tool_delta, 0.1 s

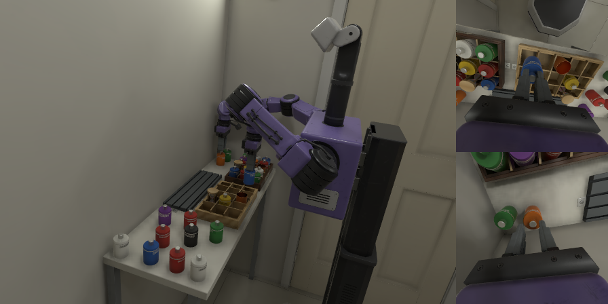R 19 581 1594, 0 100 0, -33 0 -94, 30. L 145 526 1229, 0 100 -1, -33 -1 -94, 15. Base. Camera 677, 3 36 93, 100 -9 0

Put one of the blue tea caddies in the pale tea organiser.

R500500500500500500500 L500490520501500500494 B500500500
